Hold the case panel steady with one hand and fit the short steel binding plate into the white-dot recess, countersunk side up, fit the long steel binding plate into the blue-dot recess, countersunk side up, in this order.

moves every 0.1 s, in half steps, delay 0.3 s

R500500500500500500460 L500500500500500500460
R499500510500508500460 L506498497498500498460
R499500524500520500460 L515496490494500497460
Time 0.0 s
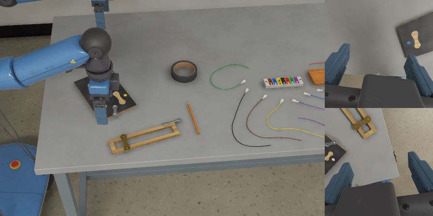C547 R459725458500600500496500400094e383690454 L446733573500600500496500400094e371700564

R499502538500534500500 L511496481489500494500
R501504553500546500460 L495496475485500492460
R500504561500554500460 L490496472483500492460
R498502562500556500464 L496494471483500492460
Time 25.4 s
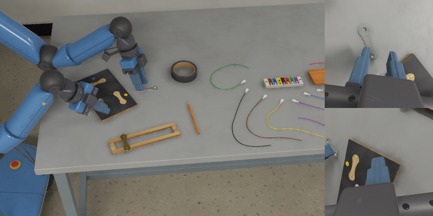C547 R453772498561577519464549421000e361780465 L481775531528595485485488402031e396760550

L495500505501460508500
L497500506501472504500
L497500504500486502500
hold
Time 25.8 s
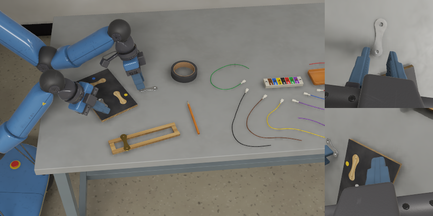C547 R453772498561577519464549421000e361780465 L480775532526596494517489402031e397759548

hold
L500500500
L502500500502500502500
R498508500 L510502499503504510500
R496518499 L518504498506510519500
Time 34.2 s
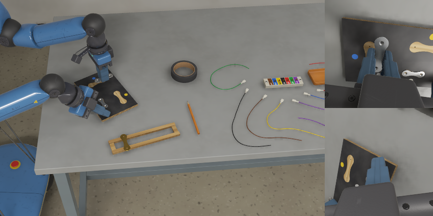C547 R453776498562576520464550421000e342739458 L443773539502600500552499415015e366734553

L500500500500500502500
hold
hold
L502508498
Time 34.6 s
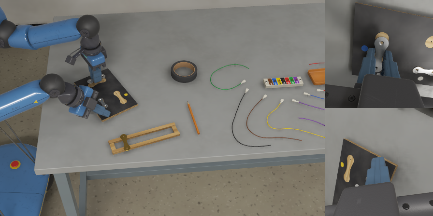C547 R453776498562576520464550421000e342739458 L439774539500600500555500416015e363735553

L502514498
L502514498
L502510500
hold
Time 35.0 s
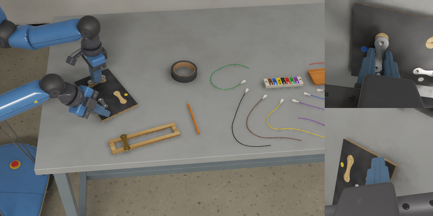C547 R453776498562576520464550421000e342739458 L439776539500600500555500416015e363735553

L500502500
hold
hold
L500502500
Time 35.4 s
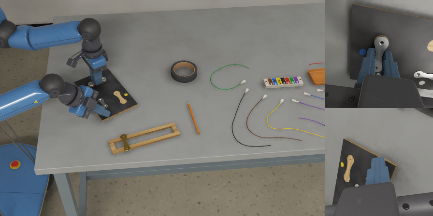C547 R453776498562576520464550421000e342739458 L440777539500600500555500416015e363735553

L500506500
hold
L500502500500500500510
L500502500500500500506
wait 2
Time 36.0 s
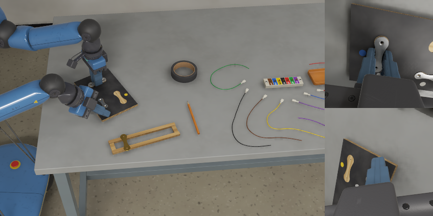C547 R453776498562576520464550421000e342739458 L440778539500600500554500416015e363735553

hold
L500502500
hold
L500502500
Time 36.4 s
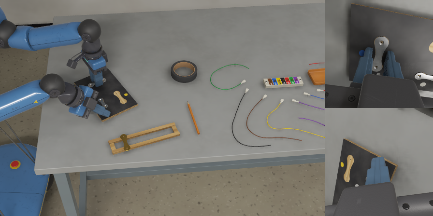C547 R453776498562576520464550421000e342739458 L440778539500600500554500416021e363735553

hold
hold
L500496500
L500490500500500500485
L502490500
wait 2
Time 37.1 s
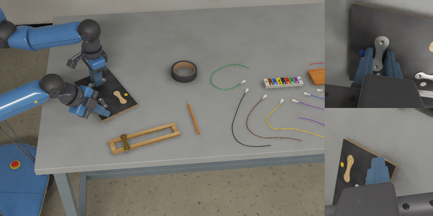C547 R453776498562576520464550421000e342739458 L439778539500600500555500416021e363735553

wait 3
L500502498
L500506500
L500508500
L500508500
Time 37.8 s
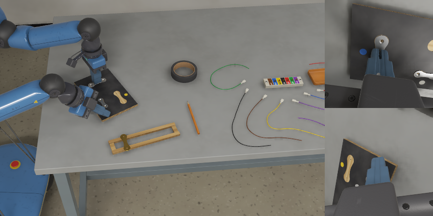C547 R453776498562576520464550421000e342739458 L440777539500600500555500416003e363735553

hold
hold
R498494500 L500490500
R496480497500500502540 L500476500500500500540
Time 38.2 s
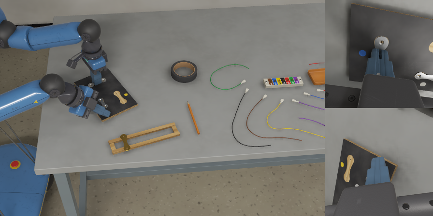C547 R453776498562576520464550421000e342739458 L440778539500600500555500416003e363735553

R497458495500500500540 L500460502499500492540
R491446489500500500540 L497446508496500481540
R475434472500500500540 L482434526494500473540
R462430456500500500540 L470430540494500469540
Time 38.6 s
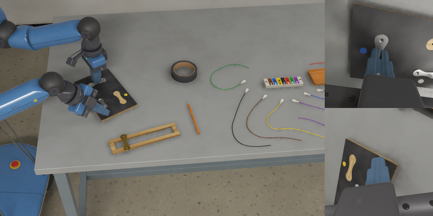C547 R452772497561577519464549421000e342740458 L440773539502600500554498416003e362735554

R464444457500500500540 L471444538495500475540
R474464468500500500540 L478462527496500483535
R488484482500500502532 L490482515499500492500
R499496494
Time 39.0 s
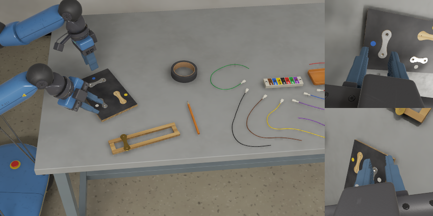C547 R445758490562576520464550421038e338740455 L435759546523597495552484416043e351739557

L502502500500500500500
hold
hold
hold
